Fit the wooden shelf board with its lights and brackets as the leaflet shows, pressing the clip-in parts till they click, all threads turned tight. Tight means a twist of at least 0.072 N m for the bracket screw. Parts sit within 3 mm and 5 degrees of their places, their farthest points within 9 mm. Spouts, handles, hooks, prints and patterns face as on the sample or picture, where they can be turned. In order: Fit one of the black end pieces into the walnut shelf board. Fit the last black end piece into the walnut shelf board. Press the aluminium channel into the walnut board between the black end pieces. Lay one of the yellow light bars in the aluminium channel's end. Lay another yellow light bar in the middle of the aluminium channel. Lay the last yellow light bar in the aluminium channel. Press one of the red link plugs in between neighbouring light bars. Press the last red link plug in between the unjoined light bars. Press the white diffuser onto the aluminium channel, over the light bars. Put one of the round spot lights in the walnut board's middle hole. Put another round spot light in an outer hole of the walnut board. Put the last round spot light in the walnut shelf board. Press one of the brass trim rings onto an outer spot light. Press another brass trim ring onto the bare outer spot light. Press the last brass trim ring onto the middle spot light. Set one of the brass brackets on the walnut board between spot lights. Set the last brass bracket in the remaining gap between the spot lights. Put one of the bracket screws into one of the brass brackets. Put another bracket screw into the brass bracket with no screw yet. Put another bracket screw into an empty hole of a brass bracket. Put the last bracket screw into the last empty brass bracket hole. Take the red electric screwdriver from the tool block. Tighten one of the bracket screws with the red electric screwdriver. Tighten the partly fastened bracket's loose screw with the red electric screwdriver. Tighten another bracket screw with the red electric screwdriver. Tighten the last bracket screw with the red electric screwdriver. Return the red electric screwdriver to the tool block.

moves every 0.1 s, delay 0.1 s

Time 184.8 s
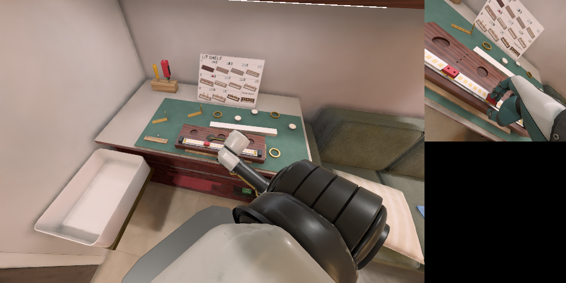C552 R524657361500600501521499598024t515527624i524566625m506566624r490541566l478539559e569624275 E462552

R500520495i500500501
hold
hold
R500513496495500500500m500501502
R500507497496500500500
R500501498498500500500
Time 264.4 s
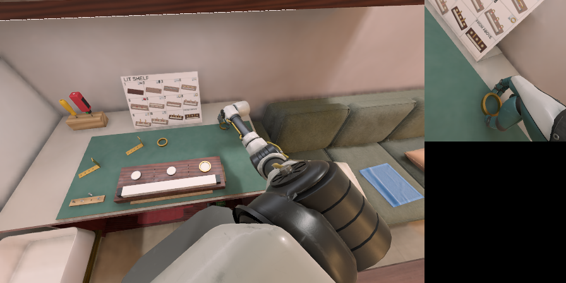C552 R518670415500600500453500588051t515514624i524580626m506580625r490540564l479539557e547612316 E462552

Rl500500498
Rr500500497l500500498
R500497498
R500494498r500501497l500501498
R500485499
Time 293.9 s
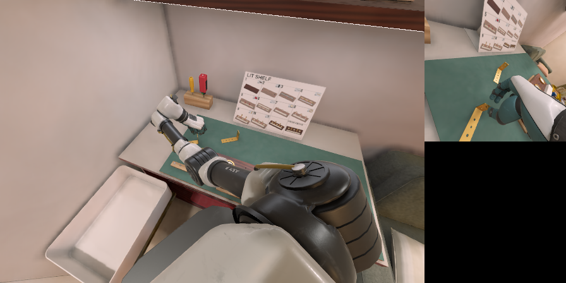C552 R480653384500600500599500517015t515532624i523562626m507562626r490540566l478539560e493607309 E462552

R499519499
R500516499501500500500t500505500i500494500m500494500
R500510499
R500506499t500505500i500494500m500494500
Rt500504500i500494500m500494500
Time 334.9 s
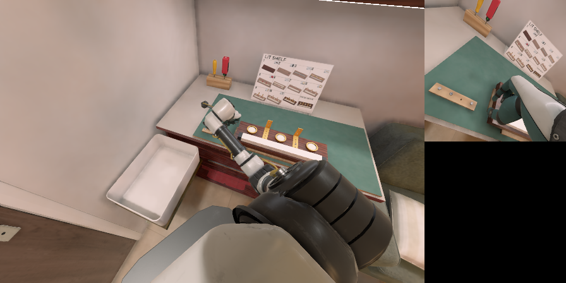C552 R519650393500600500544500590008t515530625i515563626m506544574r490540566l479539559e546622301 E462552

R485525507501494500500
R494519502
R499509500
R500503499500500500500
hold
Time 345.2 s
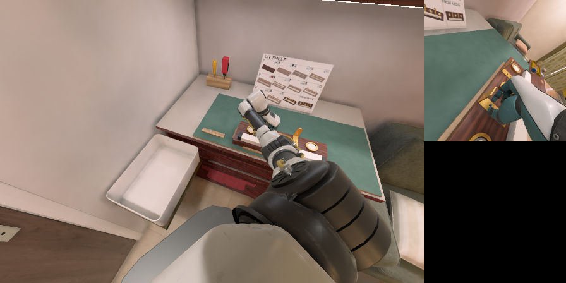C552 R578659396500600500598500479006t515531625i516561626m506544574r490540565l478539559e555605320 E462552

R486477500501494500500
R467477502500485500500
R447485504499477500500
R435492505500471500500
R431496506500470500500
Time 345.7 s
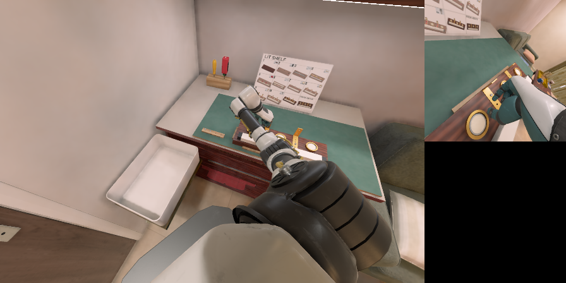C552 R560652398500600500600500506008t515530625i516563625m506544574r490540566l478539559e552610317 E462552

R432498506500470500500
R433499507500470500500
R433499507501469500500
R434498506501470500500
R434498506500470500500
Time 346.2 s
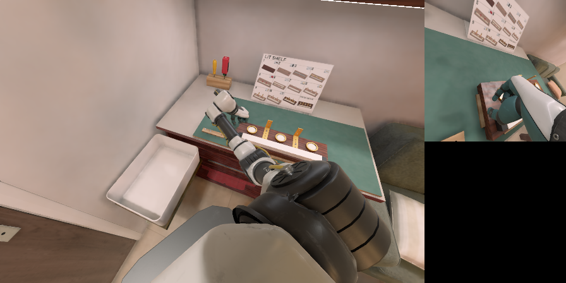C552 R532652401500600500587500550008t515530625i516563625m506544574r490540566l478539559e538616313 E462552

R434498506500470501500
R433499506500470501500
R434500506501471501500
R441506505501473500500
R452512503500478500500
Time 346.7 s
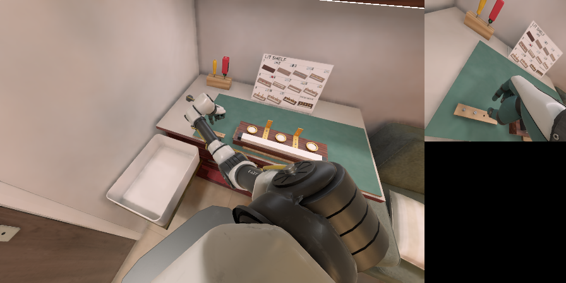C552 R497652405500600500549500587008t515530625i516563625m506544574r490540566l478539559e517617310 E462552

R471517501500486500500
R487517500
R498511499
hold
hold
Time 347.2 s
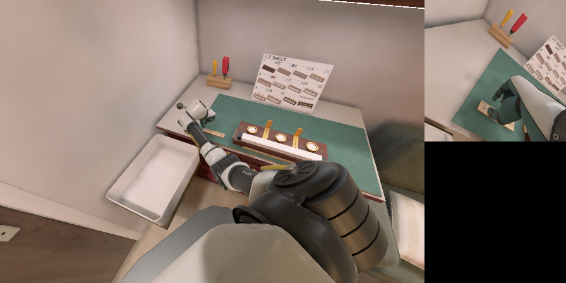C552 R490659406500600500538500593008t515530625i516563625m506544574r490540566l478539559e513616309 E462552

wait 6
R500498499
hold
hold
hold
hold
hold
R500505498
R501513498500499500500
R501519497
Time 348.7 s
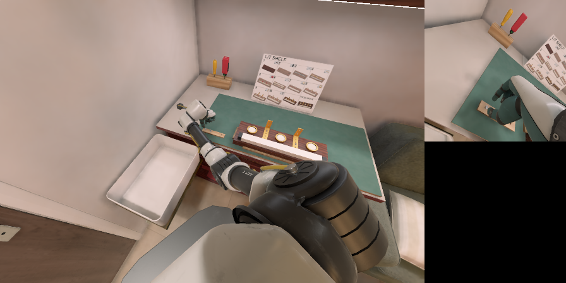C552 R490661406500600500538500593008t515530625i516563625m506544574r490540566l478539559e513617308 E462552

R501518498
R500513498
R500507499
R499502499
hold
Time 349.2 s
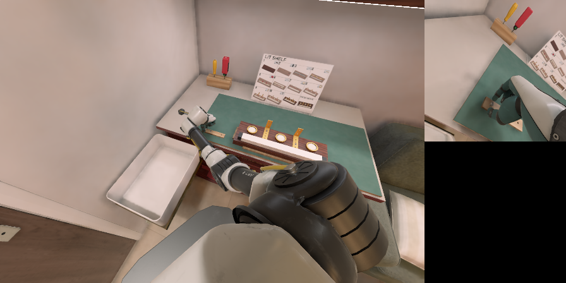C552 R490668405500600500537500593008t515530625i516563625m506544574r490540566l478539559e513617308 E462552

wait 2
Rt500506500i500496501
hold
Rt500506500i500494500
Rt500506500i501492500
Rt500505500i501493500
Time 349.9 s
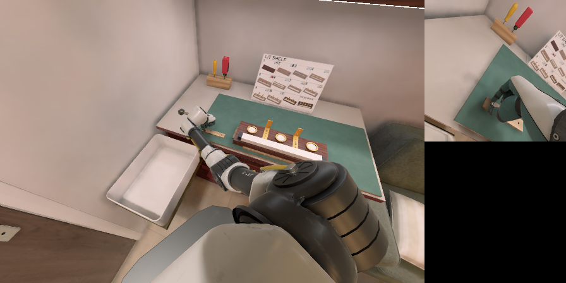C552 R490668405500600500537500593000t515536625i516558626m506544574r490540566l478539559e513617308 E462552

Rt500502499i500497499
Ri500497498m500499499r500500499l501500499
Ri500499498
Rm500500499r500500498
hold
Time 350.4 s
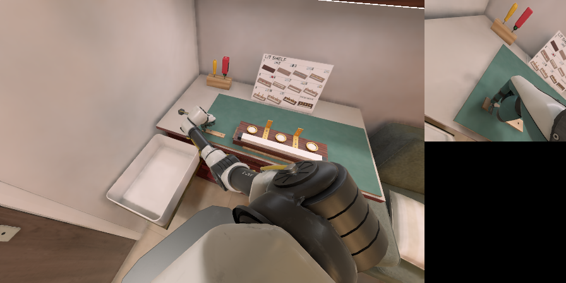C552 R490668405500600500537500593000t515535625i516556626m506543573r490540565l479539558e513617308 E462552

R500498498
hold
R500491499
R500479499
R506465498500502500500
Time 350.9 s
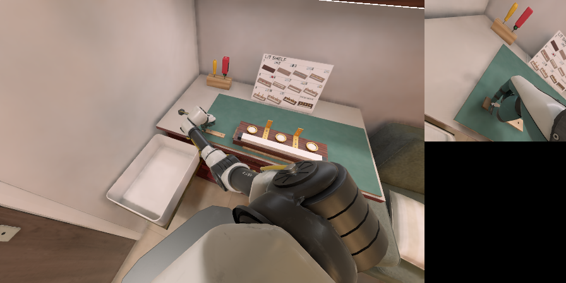C552 R490667405500600500537500593000t515536625i516557625m506544573r490540564l479539558e513617308 E462552

R517455495500506500500
R532458492500511500500
R547472489500517500500
R556488487500520500500
R559495486500521500500
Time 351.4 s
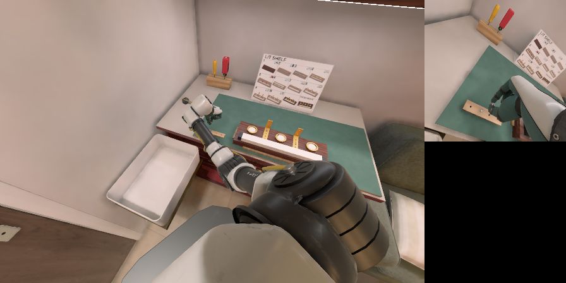C552 R501651403500600500549500587000t515536625i516557625m506544573r490540564l479539558e521618308 E462552

R560498486500522500500
R560498486500522500500
R560498486500522500500
R560498486500521499500
R560498486499521499500
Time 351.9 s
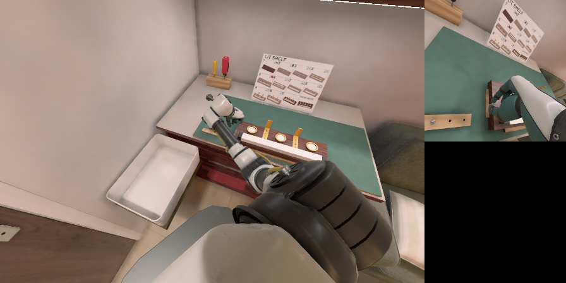C552 R529651397499600501577500564000t515536625i516557625m506544573r490540564l479539558e542619307 E462552

R559498486499521500500
R559498486500522500500
R560498486500522500500
R557500487500521500500
R551503489500518500500
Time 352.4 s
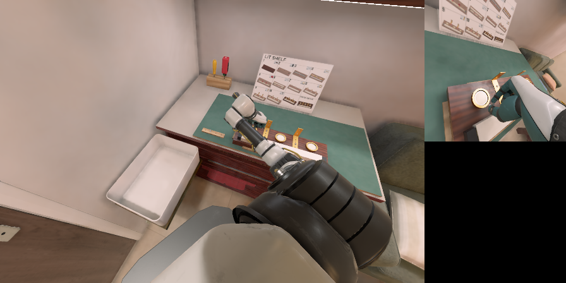C552 R558651391499600501594500533000t515536625i516557625m506544573r490540564l479539558e565612307 E462552

R537508491500514500500
R522511494
R508510497499503499500
R502505499
hold
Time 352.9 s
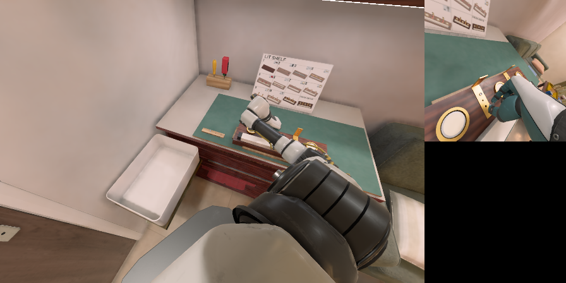C552 R574655387500600500599500514000t515536625i516557625m506544573r490540564l479539558e575605306 E462552

R499499499500500500500
hold
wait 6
R499498500
hold
hold
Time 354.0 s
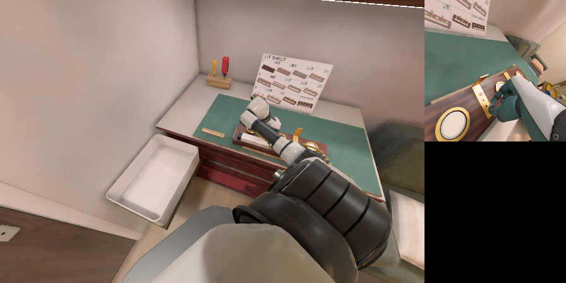C552 R574656387500600500599500514000t515536625i516557625m506544573r490540564l479539558e576605306 E462552

hold
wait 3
R498501500
R497503501
R497504501
R498502500
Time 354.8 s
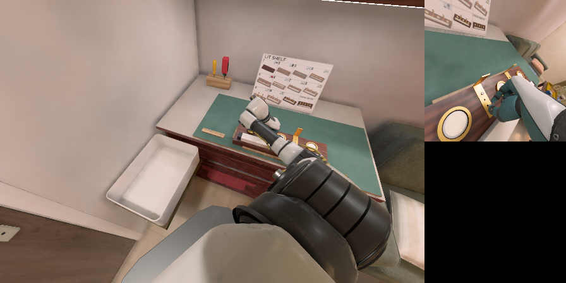C552 R574657388500600500599500514000t515536625i516557625m506544573r490540564l479539558e574607307 E462552

R499502499
R500501499
hold
R499500499
R499500499
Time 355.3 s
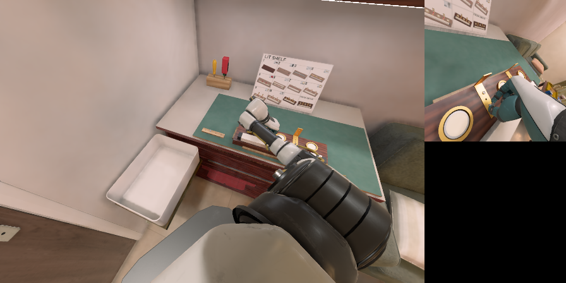C552 R573658388500600500599500514000t515536625i516557625m506544573r490540564l479539558e573607306 E462552

hold
hold
hold
R500499500
hold
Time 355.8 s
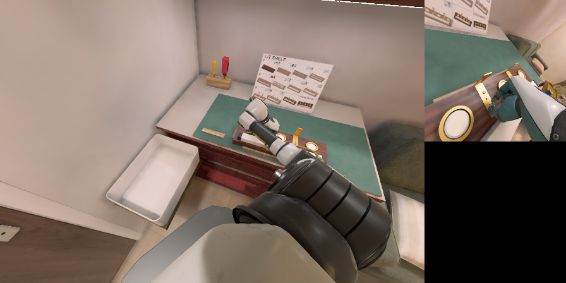C552 R574659388500600500599500514000t515536625i516557625m506544573r490540564l479539558e573608306 E462552

hold
R499499499
R499500499
hold
hold
hold
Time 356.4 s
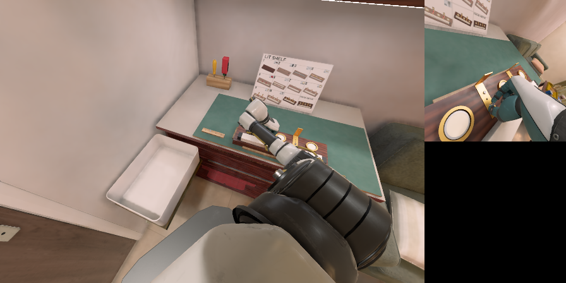C552 R574659388500600500599500514000t515536625i516557625m506544573r490540564l479539558e572608306 E462552

hold
hold
hold
R500499499
hold
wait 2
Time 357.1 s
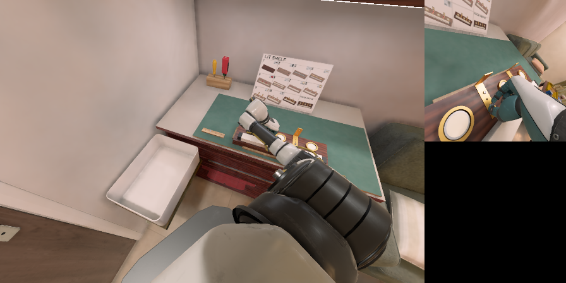C552 R574659388500600500599500514000t515536625i516557625m506544573r490540564l479539558e572608306 E462552

hold
R500497499
hold
R500497499
hold
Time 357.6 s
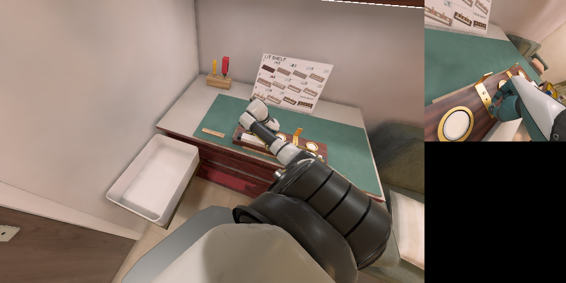C552 R574659388500600500599500514000t515536625i516557625m506544573r490540564l479539558e573608306 E462552

hold
R499499499
hold
R499500500
hold
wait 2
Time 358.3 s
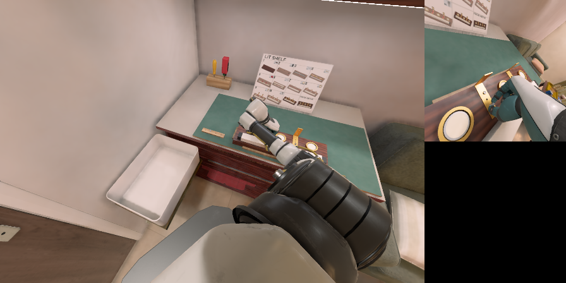C552 R574659388500600500599500514000t515536625i516557625m506544573r490540564l479539558e572608306 E462552

hold
hold
hold
hold
hold
hold
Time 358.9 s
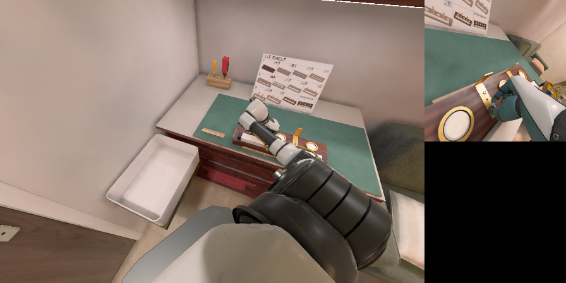C552 R574659388500600500599500514000t515536625i516557625m506544573r490540564l479539558e572608306 E462552

Rt500501500i500499500
Rt500499500i500499500
Rt500498500i500502500
Rt500497500i500503500
hold
Rr500500501
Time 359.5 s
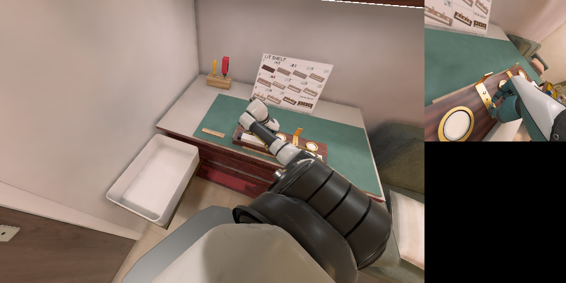C552 R574659388500600500599500514004t514533625i516559625m506544573r490540564l479539558e572608306 E462552

Rm500500501l500500501
Ri499501500r500500502
R497492499t500498500i499504500m500500501l500500501
R494482500500498500500
R481476503500493500500
R463480506500486500500i500501500
R447488509500480500500
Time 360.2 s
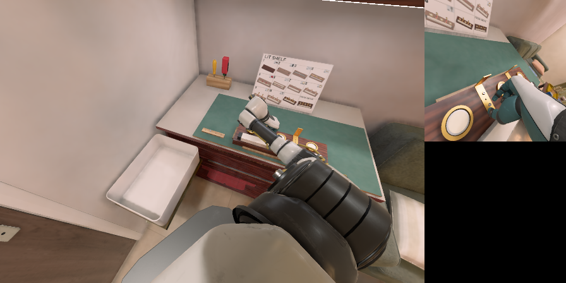C552 R569654389500600500598500520008t514531625i515563626m506544574r490540566l479539559e571608307 E462552

R441494510500478500500
R440497511500477500500
R441499511501477500500
R441499511501477500500
R441499510501477500500
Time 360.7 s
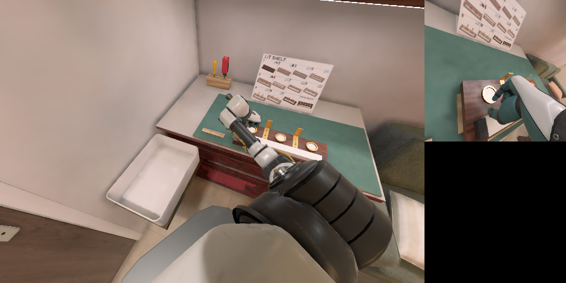C552 R542652394500600500584500554008t514531625i515563625m506544574r490540566l479539559e550618307 E462552

R441498510500477500500
R441498510500477500500
R441499510500477500500
R441500510501477500500
R445504509501479500500
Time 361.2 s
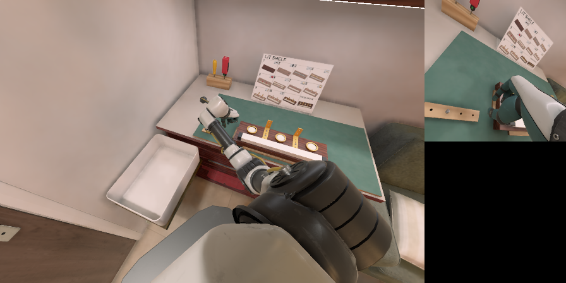C552 R514652400500600500558500582008t514531625i515563625m506544574r490540566l479539559e529620307 E462552

R454510507500482500500
R467515505500487501500
R483516502
R495513500501498501500
hold
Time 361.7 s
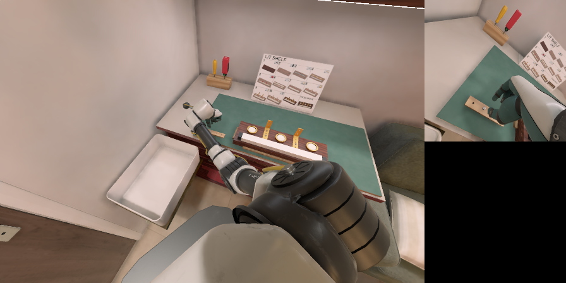C552 R498657403500600500538500592008t514531625i515563625m506544574r490540566l479539559e521620307 E462552

hold
R500498498500500500500
hold
hold
R500498499
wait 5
R500497498
hold
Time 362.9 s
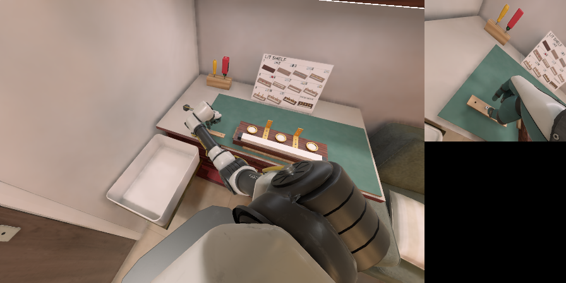C552 R497659403500600500538500592008t514531625i515563625m506544574r490540566l479539559e521620306 E462552

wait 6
R500498499
hold
hold
R501505498
R501513497
R501518496
